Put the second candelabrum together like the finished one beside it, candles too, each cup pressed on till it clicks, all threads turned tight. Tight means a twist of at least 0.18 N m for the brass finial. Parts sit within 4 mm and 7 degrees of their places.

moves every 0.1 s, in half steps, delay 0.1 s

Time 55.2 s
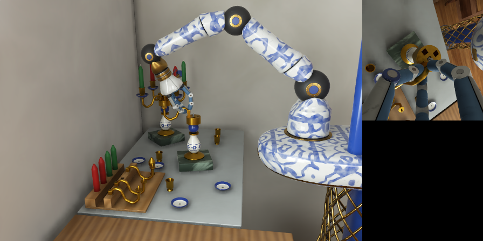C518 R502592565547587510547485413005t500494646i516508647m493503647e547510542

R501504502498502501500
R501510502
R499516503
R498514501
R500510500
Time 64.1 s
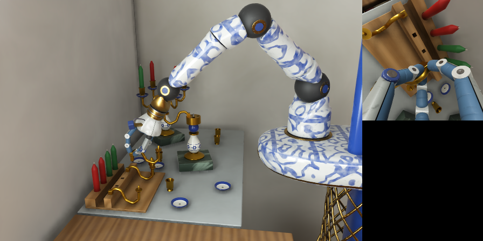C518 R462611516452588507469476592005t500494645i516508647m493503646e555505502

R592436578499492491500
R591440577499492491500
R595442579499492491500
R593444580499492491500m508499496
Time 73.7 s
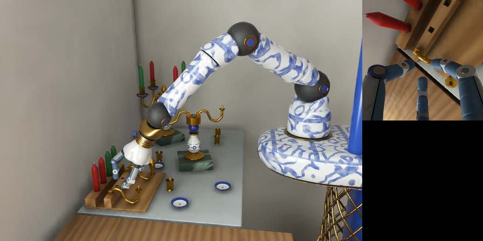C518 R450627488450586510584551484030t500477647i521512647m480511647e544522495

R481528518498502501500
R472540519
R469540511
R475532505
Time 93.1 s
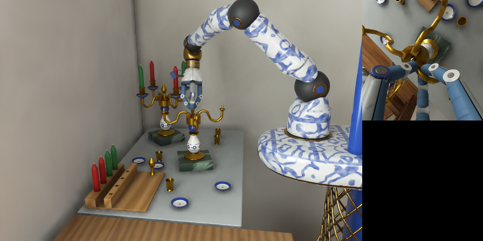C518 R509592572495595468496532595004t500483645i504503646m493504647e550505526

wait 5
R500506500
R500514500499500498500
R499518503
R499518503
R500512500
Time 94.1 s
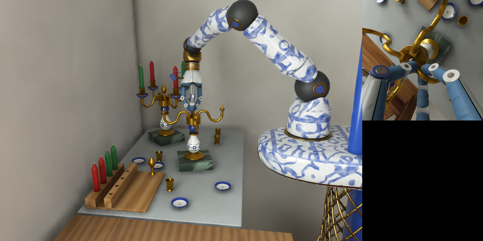C518 R509594573496594467496533594004t500482645i504503646m493505646e548507527

hold
hold
hold
hold
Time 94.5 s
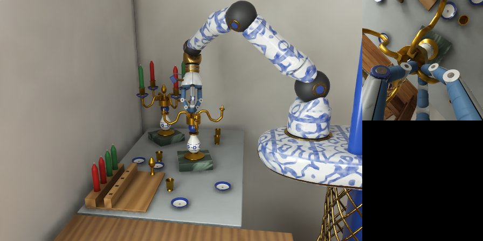C518 R509596572496594467496533594004t500483645i504503646m493505646e548507527

hold
R500500500t500503499i497497498m503497498
Rt500501500i499500500m501499500
Rt500499500i501500500m499500500
Rt500498500i501500500m499500500
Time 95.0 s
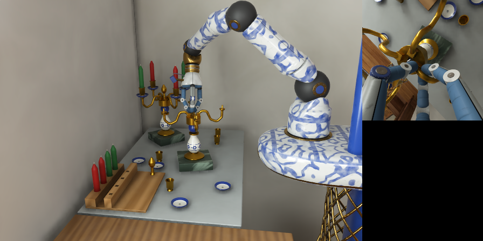C518 R509596573496594467496533594006t500482645i505504647m492506647e548507527

Rt500497500i502501499m498501499
Rt500497500i502501499m498501499
Rt500491501i510506500m490505499
Rt500484501i517509500m483509499
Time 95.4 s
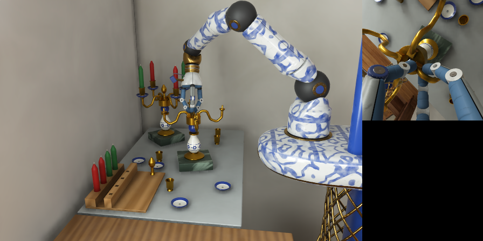C518 R509596572496594467496533594014t500478645i508506646m489507646e548507527

Ri515508501m486507500
Rt500495501m493504501
Rt500502501
Rt500505500
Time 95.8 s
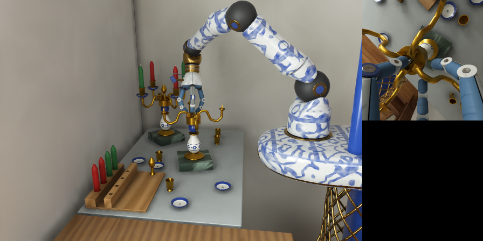C518 R509596572496594467496533594042t500467647i522513646m476514647e548507527

Rt500505500
Rt500504500m500499500
R500490500t500503500e500500496
R500464500e509492495
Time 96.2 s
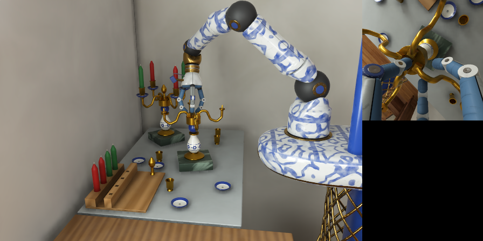C518 R509595573496594467496533594038t500472647i523514647m476514647e548507526

R501438497499494503500e522478494
R500416493501482506500e534466492
R496408481505464513500e543460486
R492418463508440518500
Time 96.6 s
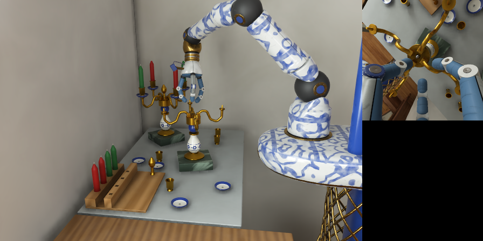C518 R509579571496595469482530594038t500473646i523514647m476513647e555500524

R487442450513422522500
R476472440513416522500
R468502433512414521500
R461526437512414521500
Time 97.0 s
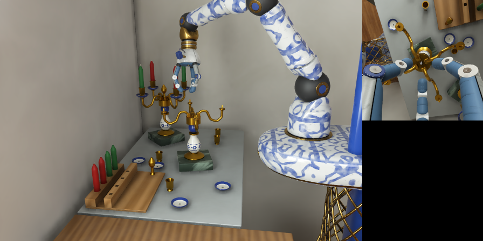C518 R504572559497597475429516569038t500473646i523514647m476513647e564494520

R462540446512414521500e496506481
R461550453511414519500e485512483
R460556459512412516500e479516487
R458558464512412516500e474518492
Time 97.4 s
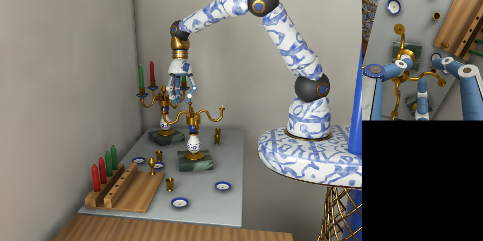C518 R496582549498598482401501514038t500473646i523514647m476513647e561496517

R459560469511412515500e473522493
R459562473510412513500e469526495
R458562476512412512500
R457562479512412512500
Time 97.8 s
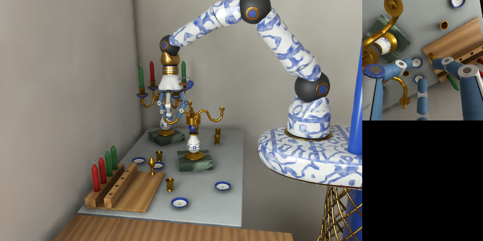C518 R487595543499599488413494451038t500473646i523514647m476513647e554502516

R457562481511412510500
R454564485511412507500
R452566489510412506500
R449568493509412504500e454554504
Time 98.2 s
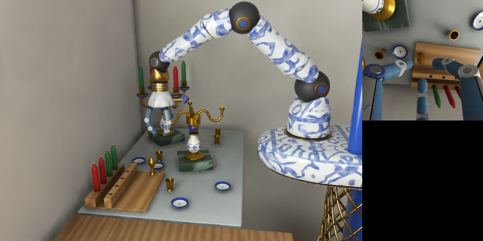C518 R477609540500600496460496408038t500473646i523514647m476513647e546510517

R451568499508424502500
R457564506506450503500
R471548510504476502500
R486524508
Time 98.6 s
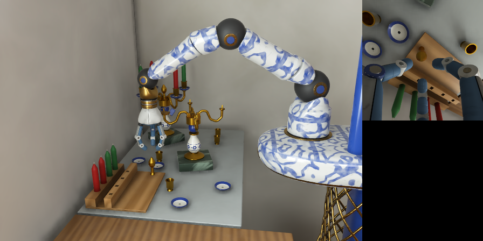C518 R469622541501600500498500400038t500473646i523514647m476513647e537521519

R497508502501498502500
hold
hold
R506516499
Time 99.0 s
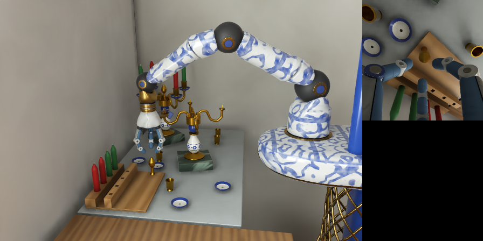C518 R468623541500600500500500400038t500473646i523514647m476513647e537522519

R512536497
R511550498
R505552501
R501544502
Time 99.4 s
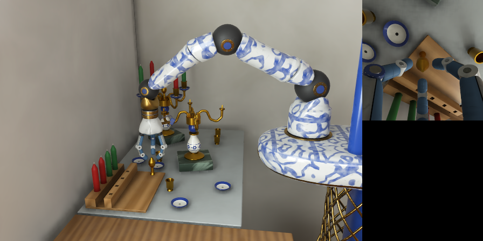C518 R470632541500600500499500400038t500473646i523514647m476513647e535525519

R500530500
R500514500
R500504500
hold
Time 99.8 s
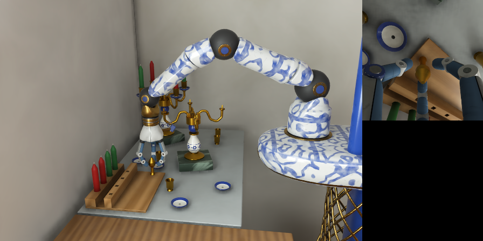C518 R470636541500600500499500400038t500473646i523514647m476513647e534528519

hold
Rt500505500i496497500m505497499
hold
Rt500505500i496497500m505498500
Rt500505500i496498500m505498500
Rt500505500i496498500m500501500
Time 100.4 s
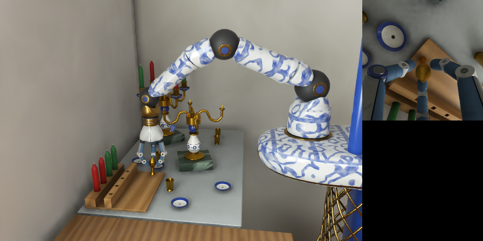C518 R470636541500600500499500400028t500478646i519511647m480511647e534527519

Rt500505500i495498500m499501500
Rt500505500i500500499
Rt500503499i495497498m506496498
Rt500509495i486491492m517490492
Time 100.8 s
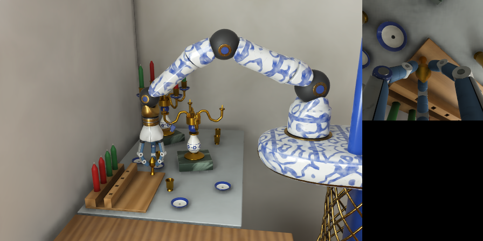C518 R470636541500600500499500400024t500484647i517510647m479512647e534527519

Rt500515491i478487486m525485485
R500488500t500513493i482491490m520489489
R500468500i483492491
R506444499500496500500t500512494
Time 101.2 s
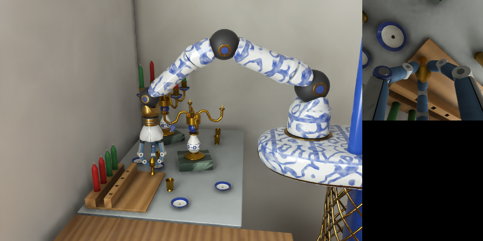C518 R470635541500600500499500400020t500484646i515508646m482510646e535526519

R516426495500490500500e529452490
R531408494500480500500t500514493i480491489m521488488e543434491
R548394491500466500500t500516491i478490487m524487486e560418495
R561388494500454500500t500518490i476488485m526485484e574412503
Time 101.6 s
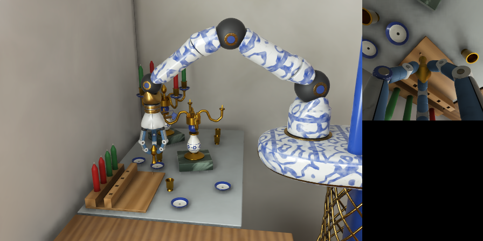C518 R474619540499600500510500400020t500484646i515508646m482510646e544512518

R570390501501450497500e581414508
R575392509501450497500e585422515
R577396520499450498500
R577400534500450500500
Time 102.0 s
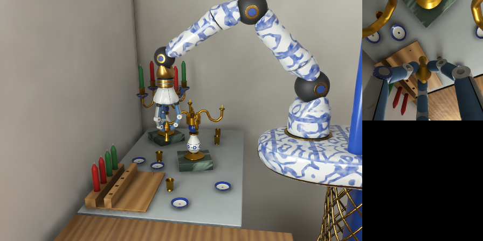C518 R488596540499600500543500410020t500485645i515508646m482510646e562495521

R575406549502450499500
R571418565501452497500
R563434584501454497500
R547460584501464497500
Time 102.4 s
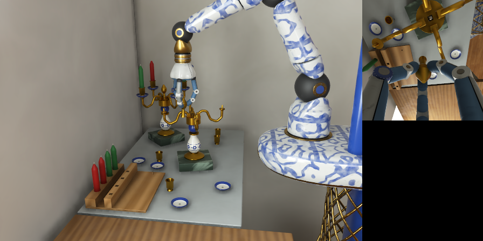C518 R504578551499600500571501430020t500485645i515508646m482510646e578487528

R530488571502480499500i476489485m526486483
R515506545502492499500
R505506520
hold
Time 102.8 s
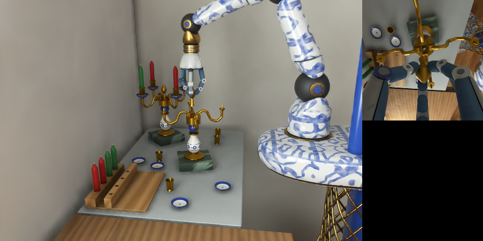C518 R509575564500600500580500441020t500485645i515508646m482510646e579486531

hold
hold
hold
R501514506
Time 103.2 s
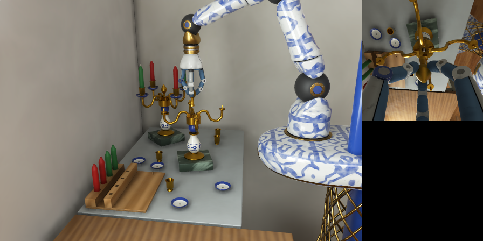C518 R509576564500600501580500440020t500485645i515508646m482510646e579486530

R504530511499500498500
R503534510
R502528503
R500522500i476490485m527486483
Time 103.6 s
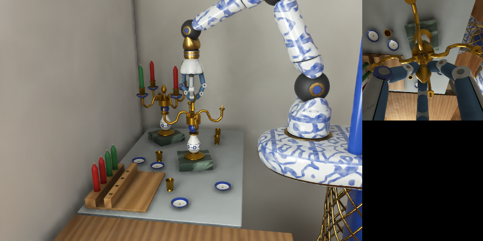C518 R510582566501600500580499441020t500485645i515508646m482510646e576488531

R500518500
R500516500
R500514500
R500514500
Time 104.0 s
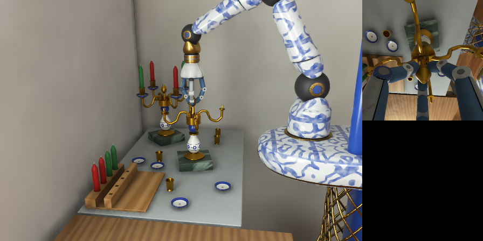C518 R510584566500600500580500441019t500485645i515509645m482511646e575488531

R500514500
hold
Ri477486486m525485485
hold
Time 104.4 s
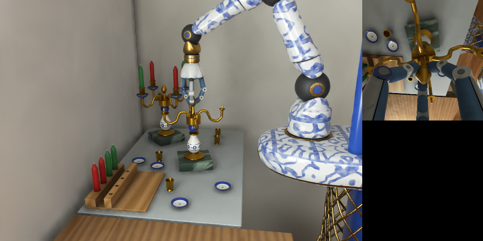C518 R510584566500600500580500441019t500485645i515509645m482510646e575488532

R503502501
R503492501
R500494500500500500500
R499496498
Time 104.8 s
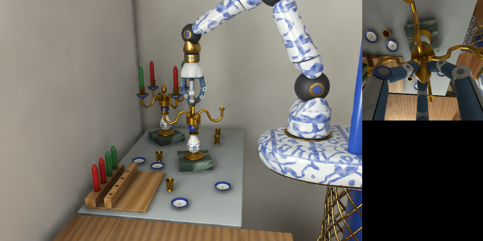C518 R510584566500600500580500440019t500485645i515508645m482510646e576488532

hold
hold
R500502500
R500508500
R500514500
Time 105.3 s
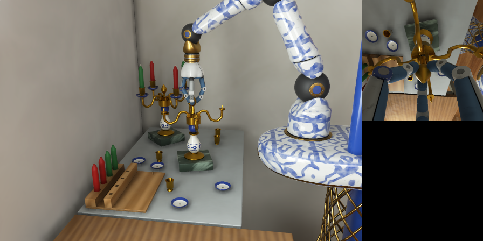C518 R510584566500600500580500441019t500485645i515508645m482510646e576488531

R500516500
R500518500
hold
R502516499
